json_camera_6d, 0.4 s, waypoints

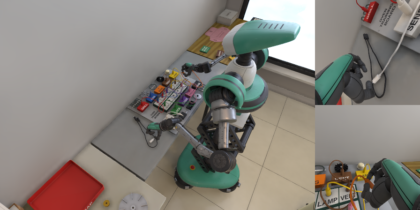R 195 -238 1556, -48 54 69, -33 -84 43, 2, tips 18 34 106, 18 57 108, 7 45 62, -10 43 55, -22 42 50. L -32 198 1267, -28 83 49, 70 52 -48, 13, tips 17 -27 106, 17 -67 108, 6 -43 74, -10 -40 66, -21 -39 59. Base. Camera 1942, 0 -67 -75
{"right": {"position": [0.195, -0.238, 1.556], "rotation": [-0.815, 0.025, -0.579, -0.330, -0.841, 0.428], "gripper": 0.002, "thumb": [0.018, 0.034, 0.106], "index": [0.018, 0.057, 0.108], "middle": [0.007, 0.045, 0.062], "ring": [-0.010, 0.043, 0.055], "little": [-0.022, 0.042, 0.050]}, "left": {"position": [-0.032, 0.198, 1.267], "rotation": [0.656, -0.206, 0.726, 0.700, 0.524, -0.484], "gripper": 0.013, "thumb": [0.017, -0.027, 0.106], "index": [0.017, -0.067, 0.108], "middle": [0.006, -0.043, 0.074], "ring": [-0.010, -0.040, 0.066], "little": [-0.021, -0.039, 0.059]}, "base": [0.000, 0.000, 0.000]}

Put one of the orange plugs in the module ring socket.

{"right": {"position": [0.154, -0.193, 1.507], "rotation": [-0.784, -0.279, -0.554, -0.082, -0.838, 0.539], "gripper": 0.000, "thumb": [0.019, 0.040, 0.104], "index": [0.020, 0.049, 0.103], "middle": [0.007, 0.045, 0.062], "ring": [-0.011, 0.043, 0.056], "little": [-0.022, 0.042, 0.050]}, "left": {"position": [-0.032, 0.206, 1.274], "rotation": [0.634, -0.201, 0.747, 0.716, 0.518, -0.468], "gripper": 0.014, "thumb": [0.017, -0.027, 0.106], "index": [0.017, -0.067, 0.107], "middle": [0.006, -0.043, 0.074], "ring": [-0.010, -0.040, 0.065], "little": [-0.021, -0.039, 0.059]}, "base": [0.000, 0.000, 0.000]}
